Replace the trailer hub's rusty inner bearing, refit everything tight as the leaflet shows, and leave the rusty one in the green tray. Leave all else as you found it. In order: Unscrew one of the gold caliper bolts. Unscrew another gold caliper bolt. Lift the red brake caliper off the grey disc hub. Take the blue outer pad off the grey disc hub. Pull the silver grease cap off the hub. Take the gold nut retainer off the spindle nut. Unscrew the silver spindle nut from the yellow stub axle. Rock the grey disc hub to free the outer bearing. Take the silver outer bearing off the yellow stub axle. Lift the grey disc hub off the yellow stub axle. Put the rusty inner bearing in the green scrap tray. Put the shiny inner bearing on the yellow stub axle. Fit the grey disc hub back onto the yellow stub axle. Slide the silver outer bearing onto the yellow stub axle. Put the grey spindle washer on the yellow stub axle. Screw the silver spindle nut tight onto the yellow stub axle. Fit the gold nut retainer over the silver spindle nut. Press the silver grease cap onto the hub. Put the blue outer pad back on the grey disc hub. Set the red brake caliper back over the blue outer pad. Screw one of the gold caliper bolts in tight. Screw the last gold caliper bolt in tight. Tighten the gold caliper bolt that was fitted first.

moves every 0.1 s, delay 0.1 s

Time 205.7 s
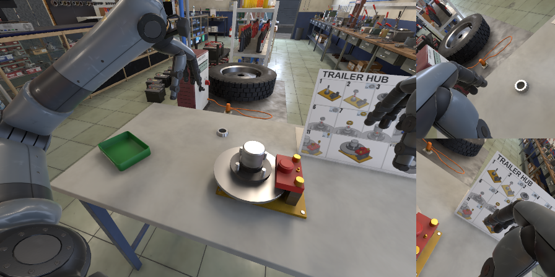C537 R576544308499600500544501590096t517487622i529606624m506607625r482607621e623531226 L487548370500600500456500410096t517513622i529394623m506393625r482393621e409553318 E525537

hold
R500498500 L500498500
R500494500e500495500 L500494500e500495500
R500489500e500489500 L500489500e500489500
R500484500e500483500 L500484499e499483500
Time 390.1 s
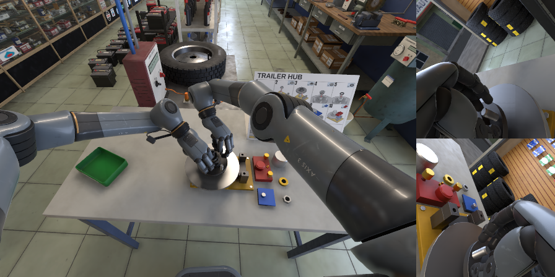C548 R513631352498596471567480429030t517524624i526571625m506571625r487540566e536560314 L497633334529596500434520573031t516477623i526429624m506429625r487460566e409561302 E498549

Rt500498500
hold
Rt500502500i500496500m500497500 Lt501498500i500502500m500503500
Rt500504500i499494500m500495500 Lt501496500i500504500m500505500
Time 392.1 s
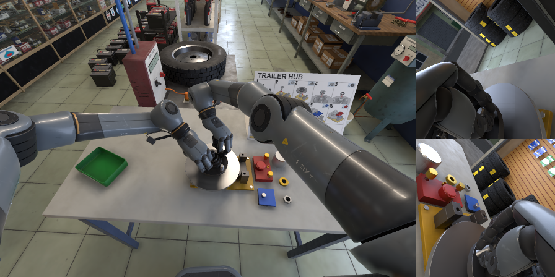C548 R513632352499596471568480429000t512543621i525558624m506557621r487540563e537560313 L497634333528596499434521573000t512459621i524444625m506446621r487460564e410561301 E498549

Rr500500497 Lt514455467i497532482m500517491r500500497
Rr500500497 Lr500500497
Li497533481r500500497
Rt516545466i498470484r500501498
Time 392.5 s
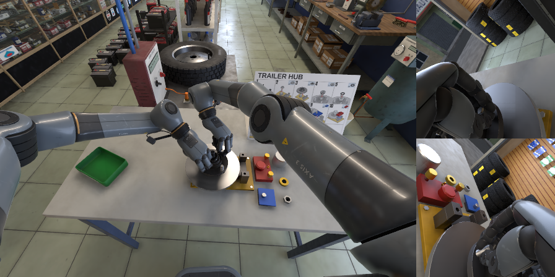C548 R513632352499596471568480429000t512543621i525558624m506557622r487540559e537560313 L497634333528596498434521572000t511459621i524444625m506446621r487460560e410561301 E498549

R500498497 L504498500t516455467r500499498
R500496497 L504495500
R500491498t516545465i498470483r500501498 L504491500
R499485498 L504485500t517455466m500516491r500499499
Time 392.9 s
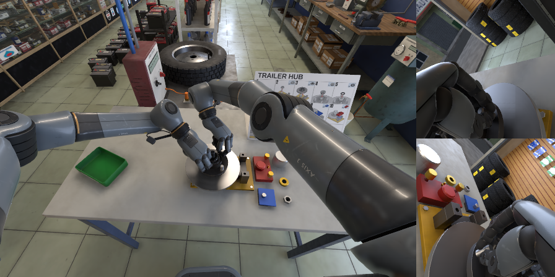C548 R513632351499596471568479429000t513543621i525559624m506556622r487541558e537558313 L497634333528596498434521572000t512459621i524444625m506446622r487459558e410561301 E498549

R499478498 L504478499
R498472497t513545466i498471485m500482489r500501500 L503471499t513455467i498530483m500518487r500499499
R498462497 L502467498
R498460497 L502465498
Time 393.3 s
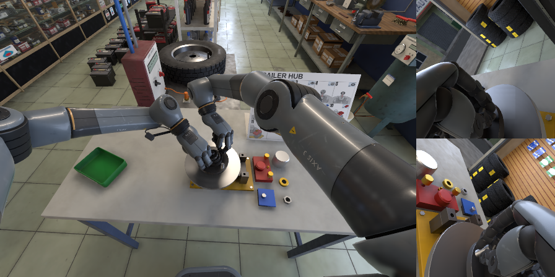C548 R513625351499596472568480429000t510546620i525560625m506557623r486543557e538551313 L497627332528596498434520572000t508456619i524444625m506447622r486458557e408557300 E498549

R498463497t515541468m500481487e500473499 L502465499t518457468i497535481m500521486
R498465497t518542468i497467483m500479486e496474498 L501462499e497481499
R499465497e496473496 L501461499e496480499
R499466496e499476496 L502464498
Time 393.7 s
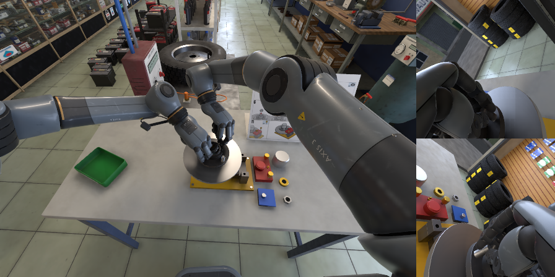C548 R513613351500596472567480429000t505550618i524558625m506557623r486543557e537540312 L497616332527596498434520572000t508456620i524444626m506447622r486457557e406551299 E498549

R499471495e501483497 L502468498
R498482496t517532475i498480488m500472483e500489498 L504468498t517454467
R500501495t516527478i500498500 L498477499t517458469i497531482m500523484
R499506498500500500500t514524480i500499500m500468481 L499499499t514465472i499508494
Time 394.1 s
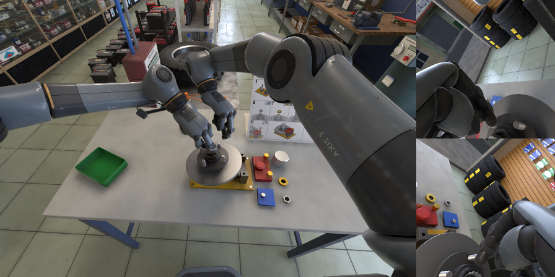C548 R513607352499596472568480429000t509564612i522533614m506565626r486543557e537536314 L497606334528596499434520572000t510446616i522467615m506442625r486457557e406547301 E498549

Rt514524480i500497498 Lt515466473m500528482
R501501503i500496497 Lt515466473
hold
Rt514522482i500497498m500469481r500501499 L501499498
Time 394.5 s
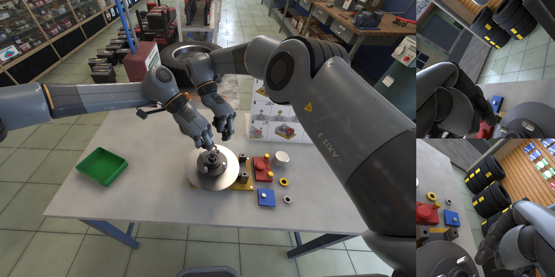C548 R513608351499596471568480429000t509564612i522533614m506565626r486543557e538536313 L497607333528596499434520573000t510446617i522466616m506441625r486457557e406547300 E498549

R500498497t512517488i500501501m500472485r500501498 L501498498t514468475i499507495m500528482r500499499
R500499498t510511492i500504503m500475487r500501498 L500499499t513473480i500504498m500524486r500499498
Rt509506496i500506504m500478490r500501498 L500499500t512479485i500500501m500521489r500499498
Rt507500500i501508505m500482492r500501498 Lt510485490i500497502m500517492r500499498
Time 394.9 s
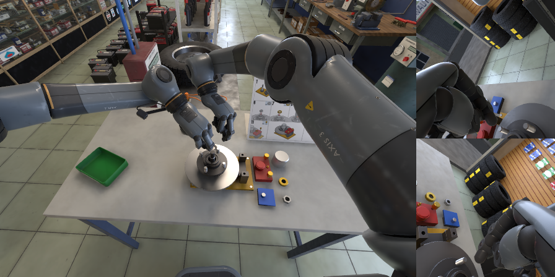C548 R513607351499596471568480429000t511563613i523537617m506565627r486544555e538535313 L498607333529596499434520573000t511446617i523464617m506441625r486456555e406547300 E498549

Rt506494503i501510506m500486494 Lt508491494i500496502m500513494r500499498
R499499499t505489505i501513506m500490495r500500498 Lt507497499i501493503m500509497r500499498
Rt504483508i501514506m500494498r500501499 Lt506504502i501489504m500505498
Rt504484508r500500502 Lt505511505i501486505m500501500
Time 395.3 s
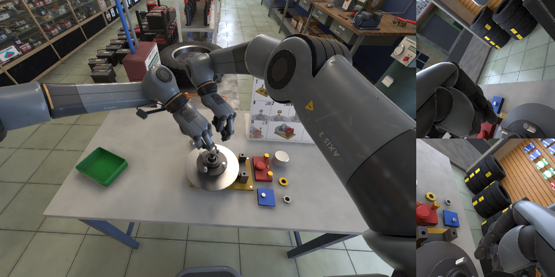C548 R513607351499596471568480429000t512555616i523546622m506562626r486543553e538535313 L498607333529596499434520573000t512448617i523462618m506441626r486457554e406547300 E498549

Rt503488505i501509503m500496498r500499504 Lt504511505i501486505m500501500r500500502
Rr500499505 L500500500r500501504
Rt501490504r500499504 Lt503510504r500501505
Rt501490503i501509503r500499503 Lt502510504r500501504
